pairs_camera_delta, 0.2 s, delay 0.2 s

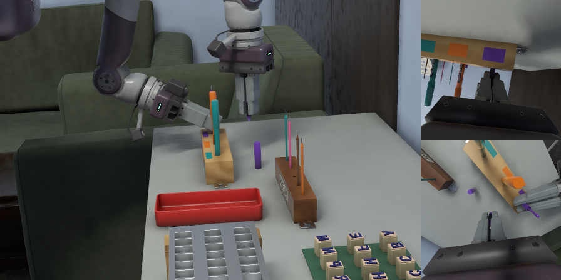R 75 -64 1364, 7 95 31, -88 -9 47, 8. L 7 -36 1399, 92 40 -2, 15 -31 94, 9. Base. Camera 466, -6 -95 -31

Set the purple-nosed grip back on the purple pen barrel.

R: position x=-43 y=-75 z=-9 rotation rx=-0.2 ry=+0.1 rz=+0.6 grip=-8 | L: position x=+0 y=+0 z=+0 grip=-9 | base forward=+0 left=+0 turn_left=+0.0
